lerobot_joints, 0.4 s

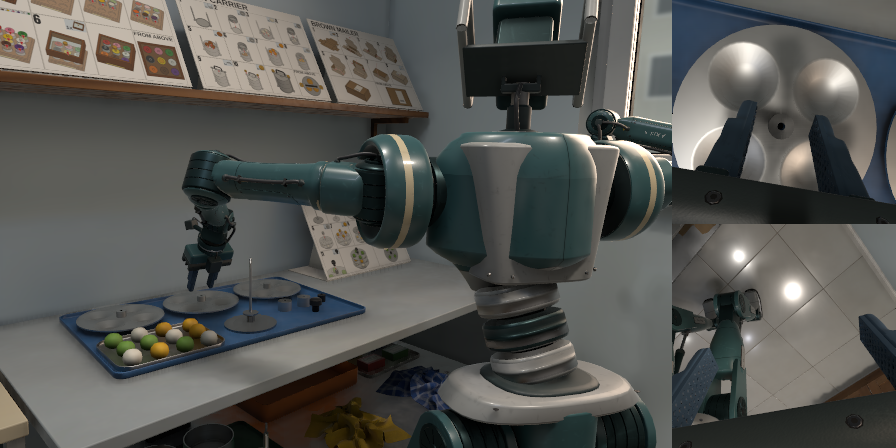R joints 44 103 -20 129 -67 103 -145, 270 -382 271, 0 0 -100, 0 -100 0, 110. L joints 96 58 -121 70 -100 44 46, 601 502 62, 45 20 -87, 40 -91 0, 42. Torso joints 391. Base. Camera -722 510 419, 95 -26 -15, -26 -97 2
{"right_j1.pos": 44.2, "right_j2.pos": 102.8, "right_j3.pos": -19.9, "right_j4.pos": 129.1, "right_j5.pos": -66.7, "right_j6.pos": 102.9, "right_j7.pos": -145.2, "right_grip.pos": 100, "left_j1.pos": 96.2, "left_j2.pos": 58.1, "left_j3.pos": -121.1, "left_j4.pos": 70.3, "left_j5.pos": -100.1, "left_j6.pos": 43.6, "left_j7.pos": 45.9, "left_grip.pos": 38, "t1.pos": 391.3, "forward.pos": 0.0, "left.pos": 0.0, "turn_left.pos": 0.0}

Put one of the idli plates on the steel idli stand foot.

{"right_j1.pos": 44.1, "right_j2.pos": 102.7, "right_j3.pos": -19.9, "right_j4.pos": 129.1, "right_j5.pos": -66.7, "right_j6.pos": 103.0, "right_j7.pos": -145.2, "right_grip.pos": 100, "left_j1.pos": 93.2, "left_j2.pos": 56.9, "left_j3.pos": -121.2, "left_j4.pos": 68.8, "left_j5.pos": -101.1, "left_j6.pos": 40.8, "left_j7.pos": 47.3, "left_grip.pos": 38, "t1.pos": 391.4, "forward.pos": 0.0, "left.pos": 0.0, "turn_left.pos": 0.0}
